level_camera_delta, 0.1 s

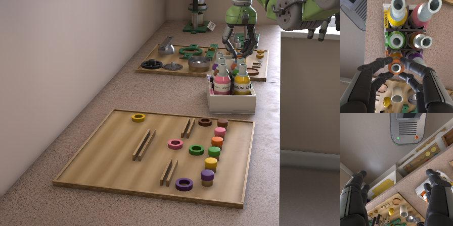R 480 371 1456, 0 100 0, -76 0 -65, 126, tips 18 -74 147, 18 74 147, -18 74 147, -18 -74 147. L 214 448 1491, -1 100 -2, -100 -1 1, 13, tips 19 14 146, 18 -15 146, -18 -13 146, -18 12 146. Base. Camera 591, 0 40 92, 100 0 0

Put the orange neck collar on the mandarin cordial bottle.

R500500500500500500500 L501513500500500500487t499490496i501516494m501512495r501487495 B500500500
